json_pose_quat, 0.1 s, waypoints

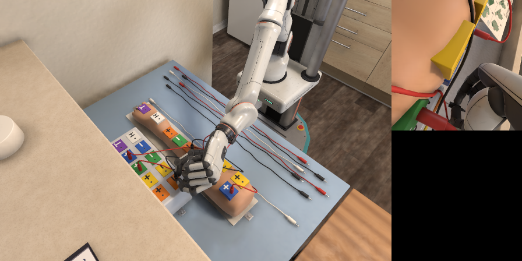R 830 216 155, 84 -48 -26, 50 87 -1, 0, tips 25 52 155, 27 77 157, 9 64 89, -15 61 79, -32 60 72. Base. Camera 1013 553 860, -39 -48 -79, -74 67 -3
{"arm": {"position": [0.830, 0.216, 0.155], "rotation": [0.587, 0.200, 0.767, -0.162], "gripper": 0.000, "thumb": [0.025, 0.052, 0.155], "index": [0.027, 0.077, 0.157], "middle": [0.009, 0.064, 0.089], "ring": [-0.015, 0.061, 0.079], "little": [-0.032, 0.060, 0.072]}, "base": [0.000, 0.000, 0.000]}

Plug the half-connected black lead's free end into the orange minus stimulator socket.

{"arm": {"position": [0.830, 0.216, 0.143], "rotation": [0.586, 0.200, 0.768, -0.162], "gripper": 0.001, "thumb": [0.025, 0.061, 0.151], "index": [0.028, 0.067, 0.152], "middle": [0.009, 0.064, 0.088], "ring": [-0.015, 0.061, 0.080], "little": [-0.031, 0.060, 0.072]}}
